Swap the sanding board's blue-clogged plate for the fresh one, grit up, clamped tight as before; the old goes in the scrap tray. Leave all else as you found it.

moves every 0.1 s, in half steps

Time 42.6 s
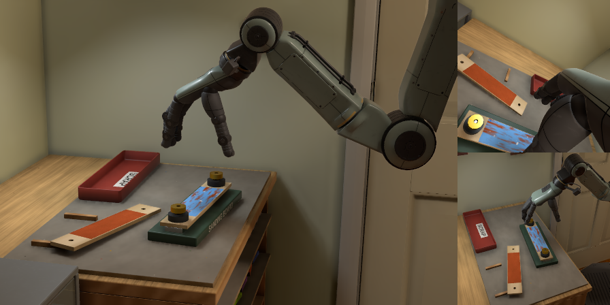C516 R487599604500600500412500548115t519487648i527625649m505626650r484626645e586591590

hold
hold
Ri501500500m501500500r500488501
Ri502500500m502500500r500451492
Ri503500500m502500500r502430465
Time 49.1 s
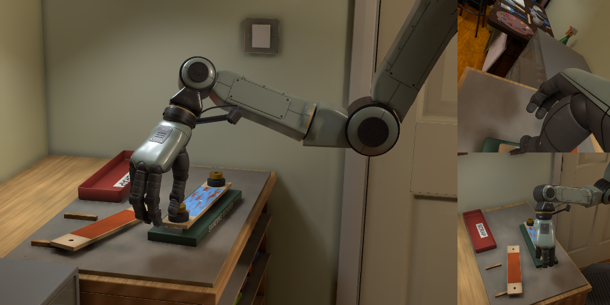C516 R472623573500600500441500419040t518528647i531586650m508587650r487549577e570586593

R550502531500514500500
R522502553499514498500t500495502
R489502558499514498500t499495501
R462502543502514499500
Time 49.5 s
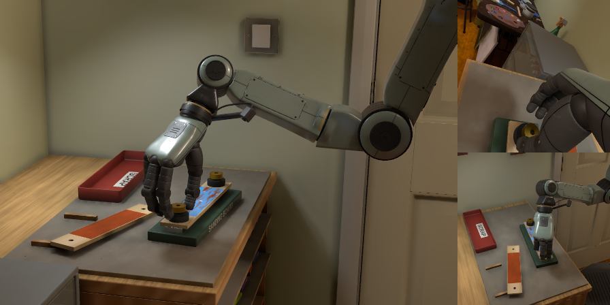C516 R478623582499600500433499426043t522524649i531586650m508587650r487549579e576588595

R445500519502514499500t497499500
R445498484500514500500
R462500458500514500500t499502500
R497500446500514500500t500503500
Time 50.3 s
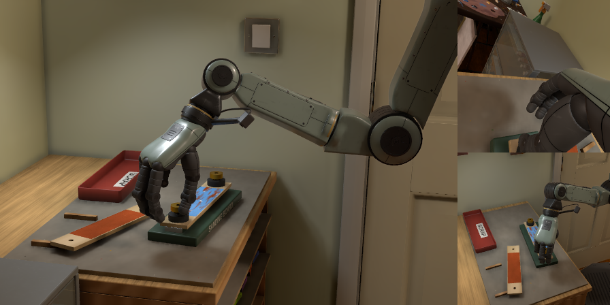C516 R477623578500600500418500442039t521529648i531586650m508587650r487549579e580589592

R507502560500514500500t500495501
R474502554500514500500t498496501
R452502533500514500500t497498500
R444498500502512499500t497501499
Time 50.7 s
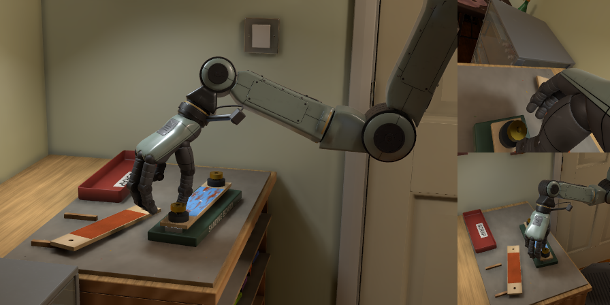C516 R471623587500600500413500451046t520521650i531586650m508587650r487549579e578589594

R452498470502512499500t498503499
R482498449500514500500t499505499
R516500443501514502500t501504500
R548500464501514502500t504502500
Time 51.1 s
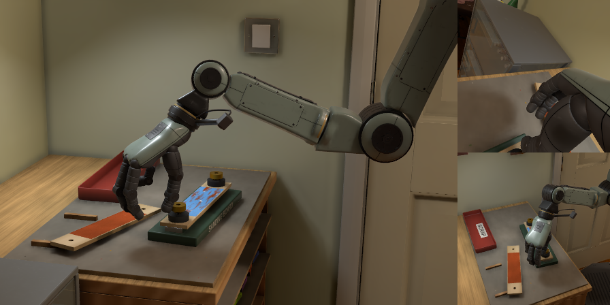C516 R468623577500600501408500460039t517529648i531586650m508587650r487549579e576588591

R562500499500514500500
R550502534500514500500t502496501
R522502557500514500500t500495501
R488502557499514498500t498495501
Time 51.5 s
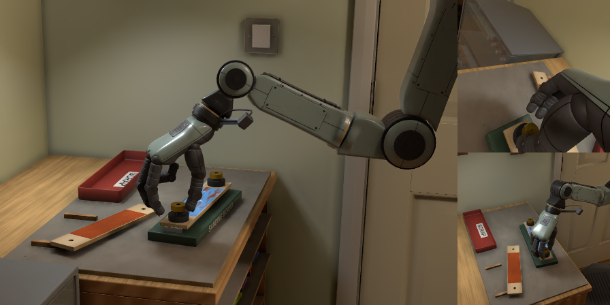C516 R476623585500600500404500471043t522525649i531586650m508587650r487549579e586591591

R460502544499512498500
R444500514500512500500t497500499
R444498482501514502500t498502499
R469498455501514502500t499504499
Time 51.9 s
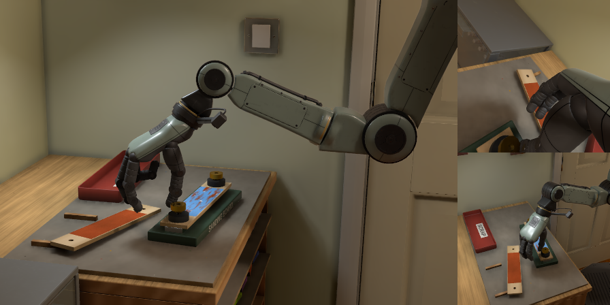C516 R465623586500600500402500481045t517523648i531586650m508587650r487549579e577589592

R504498442500514500500t501504500
R539500454500514500500t504502500
R559502484501514502500t504498501
R555502520500514500500t502495501
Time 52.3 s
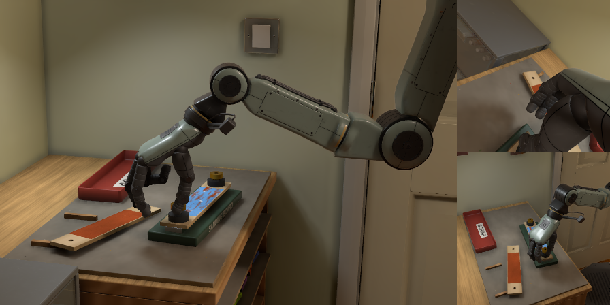C516 R473622580499600500400500491039t521529648i531586650m508587650r487549579e584591589

R539500543499512498500t500495501
R519502535500508500500t498496501
Rt497498500
hold
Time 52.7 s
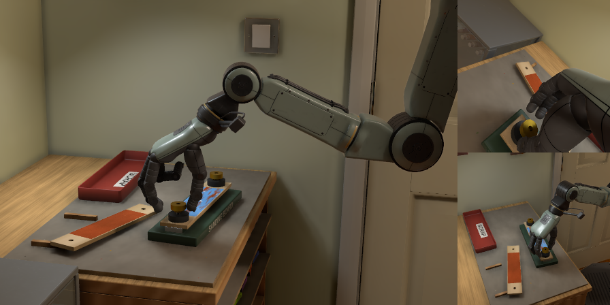C516 R477623585499600500400499496044t520524649i531586650m508587650r487549579e589592590

Rt499501500
hold
R501498502
R493500515499504498500
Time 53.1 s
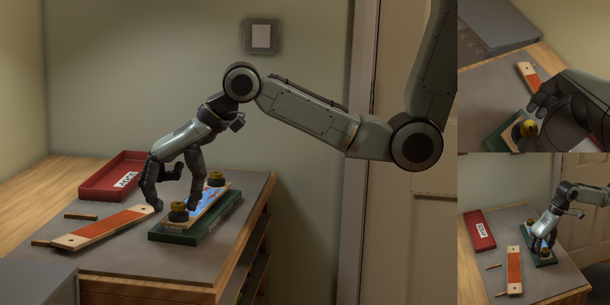C516 R477622585499600500400499496043t519525649i531586650m508587650r487549579e589592590

R479500536500512500500
R463500538500518500500
R446498517500520500500t500502499
R449498486500520500500t500504499
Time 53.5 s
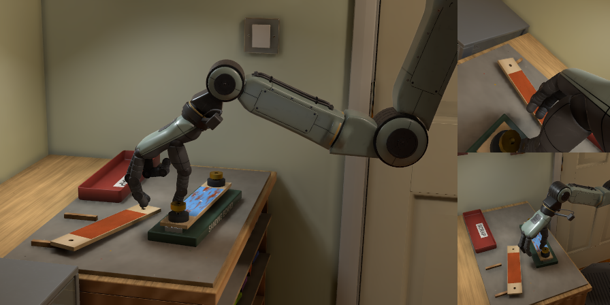C516 R468622591500600500400500510044t518524649i531586650m508587650r487549579e582590591

R469498455501520502500t502504499
R501500446503520501500
R538500457500520500500
R557500488500520500500t501498500
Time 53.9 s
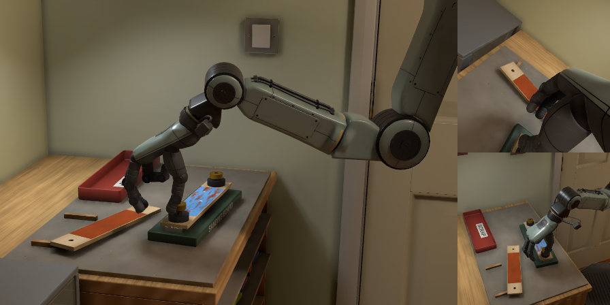C516 R469622582500600500403500523039t520528648i531586650m508587650r487549579e581590587

R555500520500520500500
R536500546500520500500t499498500
R509500559500520500500
R480500552500520500500t498500501
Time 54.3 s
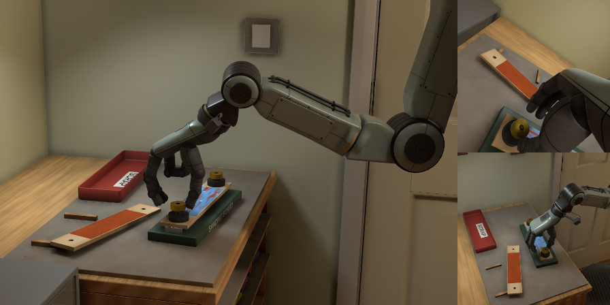C516 R476622592499600500408499540043t520524648i531586650m508587650r487549579e588592588

R454500536502520499500
R447500505502520499500
R455500470500520500500t501501500
R483500451500520500500t501500500
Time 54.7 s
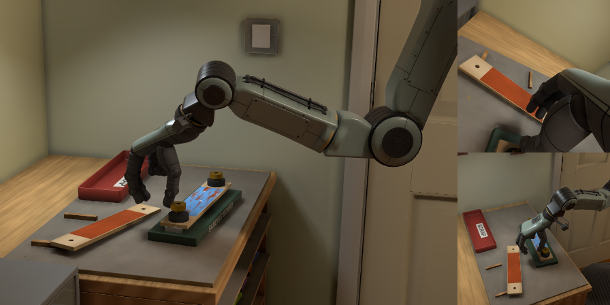C516 R466622591500600500416500553040t518528649i531586650m508587650r487549579e578589587

R520500448500520500500
R552500462500516500500t500502500i500497500m500497500
R571500487t499504500i500494500m500493500
R558500504i500491500m500490500
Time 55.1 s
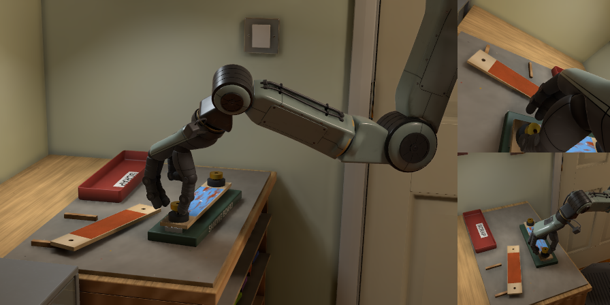C516 R478622585500600500421500561032t520531649i531582650m508582650r487549579e583590585

R528500505t499499500i500496500m500495500
Ri500496500m500496500
Rt500503500i500499500m500499500
R499500498502492499500t501511498i499497499m500497498r500500498
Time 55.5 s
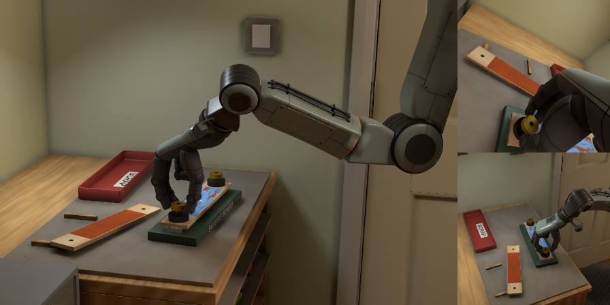C516 R479622585500600500420500560027t520532649i531578650m508577650r487549579e587591585

R502500499500476500500t501517496i499495498m499494497r500500496
R503498501500466500500t501517495i499493498m499492497
R501496502500464500500t501512496i499494498r500500497
R500496500500464500500t501513496i499493498m500492497r500500497
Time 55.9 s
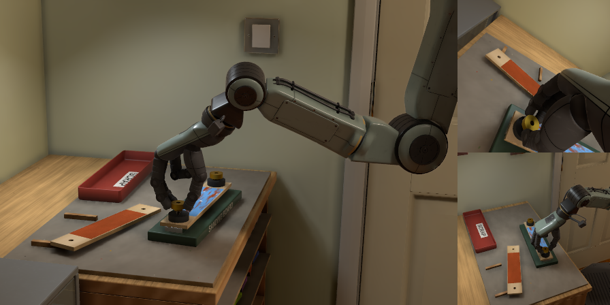C516 R479622585500600500409500542021t520537647i531577649m508577649r487549575e589592587

R500494500500464500500r500500497
R501488502498466501500t501514496i499492498m500491497r500501497
R501482502498470501500r500501497
R501482502500480500500
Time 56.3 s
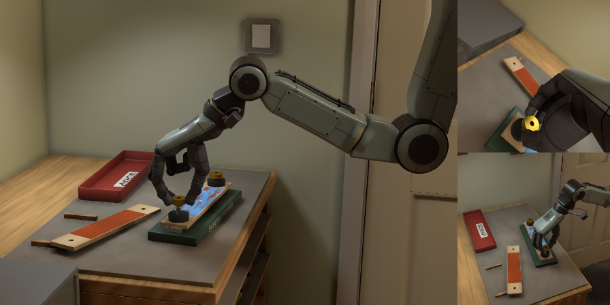C516 R479619585500600500401500515020t520537648i531576649m508576649r487550571e591592589

R500490500500490500500r500501497
hold
hold
Rt500515496r500501499
R491500494500510500500
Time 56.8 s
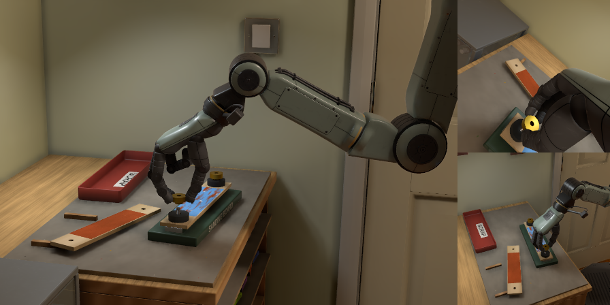C516 R479618585500600500401500513020t520537648i531576649m508576649r486551568e590592589

R476500483500524500500
R457504469500534500500
R443508456500536500500
R434518450500536500500
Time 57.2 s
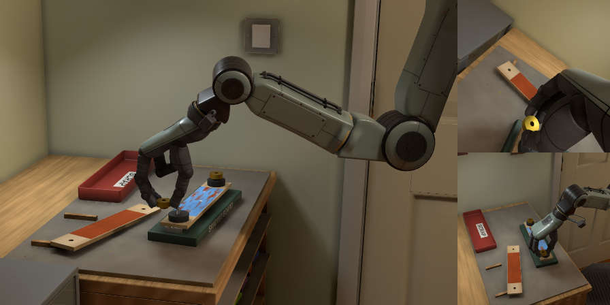C516 R471619579500600500406500535020t519537648i531576649m508576649r486551568e581590585

R432536450500536500500
R446550460501536502500
R469556475501536502500
R488552489501526502500
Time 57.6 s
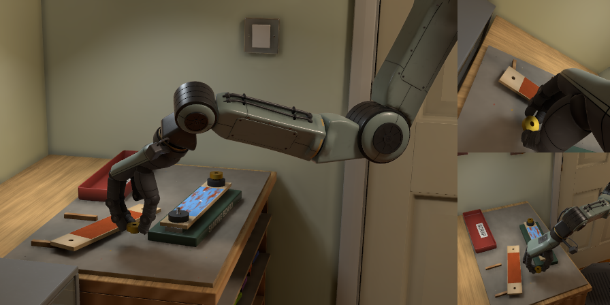C516 R459630570500600500420500559020t519537648i531576649m508576649r486551568e568584578

R496540498500512500500
R500526500t501508498i499497499m500496498
R501512502t501500500i500499500m500499500
R501504502t500499500i500501500m500501500
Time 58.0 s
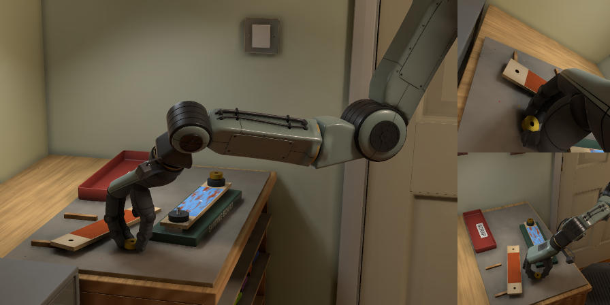C516 R459636570501600500423500564022t519536648i530576649m508577649r486551568e567584577

R500500500
Rt499500500i500501500m500501500
Rt500499500i500501500m500501500
Rt500495500i500506500m500506500r500500501
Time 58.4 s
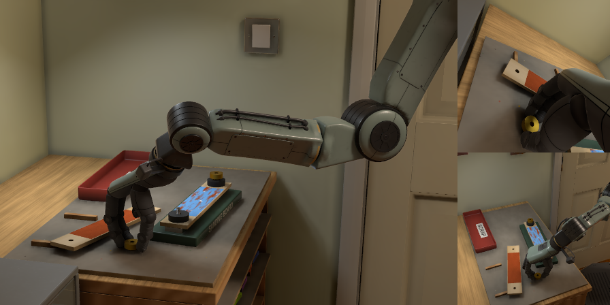C516 R458636570500600500423500564025t519534648i531577649m508578650r486551568e567584577

Rt500491500i500509500m500510500r500498505
R500490500t500497500i500503500m500503500r500499506
R500472500t500497500i500504500m500502500r500499506
R505452504t500495500i500506500m500504500r500499506
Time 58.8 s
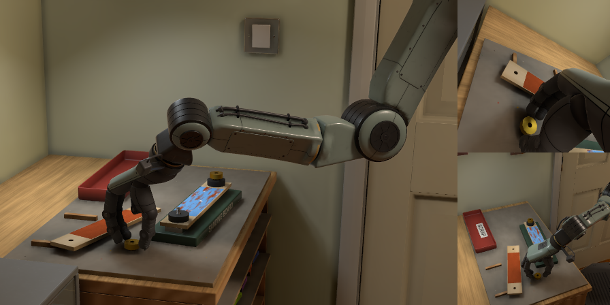C516 R458633570500600500423500564037t519528648i531584649m508584650r487550574e567584577

R515440511i500506500r500498505
R534442525r500499504
R558452542500500500500
R570468552
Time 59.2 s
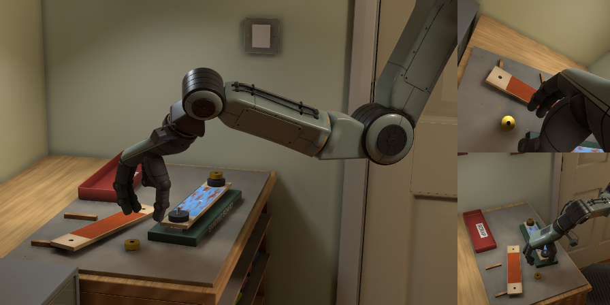C516 R466621575500600500423500563048t519523648i531590649m508589650r487548579e573586580

R567484548
R554496540
R539500529
R524502517
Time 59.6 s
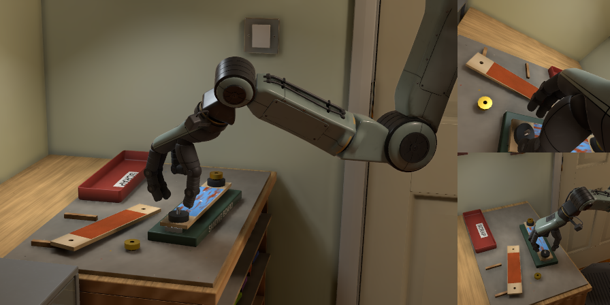C516 R477618584499600500423500563048t519523648i531590649m508590650r487549580e584590584

R510502508
hold
R500500500
hold
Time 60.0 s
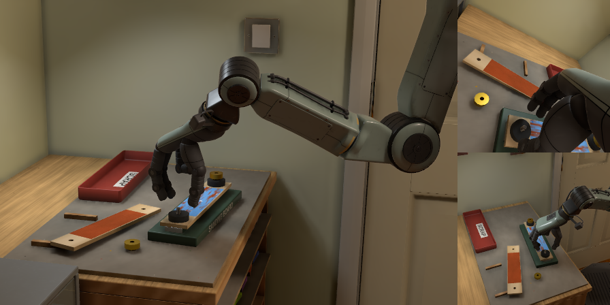C516 R479619585500600500423500564048t519523648i531590649m508590650r487549580e585591585

R500508500
R499522498
R499532498
R500532500
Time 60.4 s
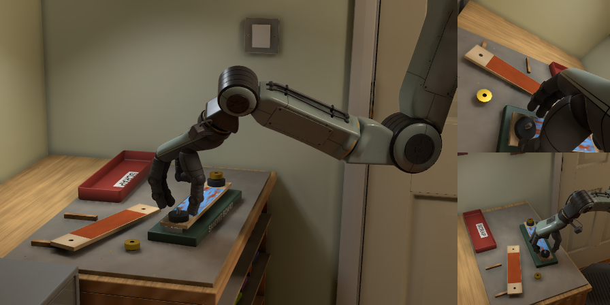C516 R479624585500600500423500563048t519523648i531590649m508590650r487549580e586591585

R500526500t501503500i500499500m500497500
R500516500t501505500i500495500m500495500
Ri500492500
R500502500t500503500i500497500m500495500
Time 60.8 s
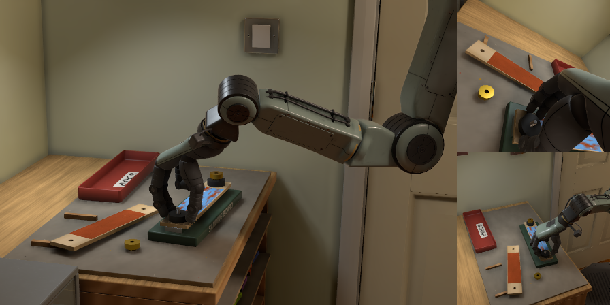C516 R479627585500600500423500563038t520527648i531584649m508585650r487549580e587591585

Rt500503500i500497500m500496500
R500500500500502500500i500497500
Rt500503500m501500500
Ri499500500m500498499
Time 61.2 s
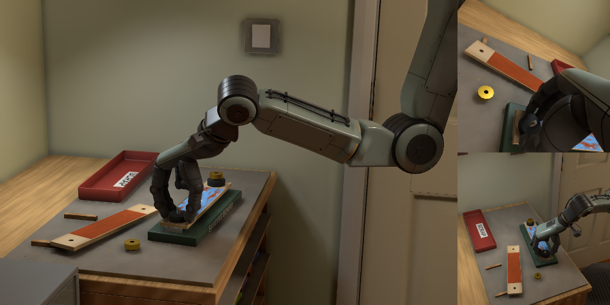C516 R479627585500600500423500564034t520529648i531582650m508583650r487549580e587591585

Rt501509498i499497499m500495498r500500497
R502496499t501516496i499494498m499491497r500500496
R500488500i500493498
R500476500t501515496i499491498m500490497r500500497
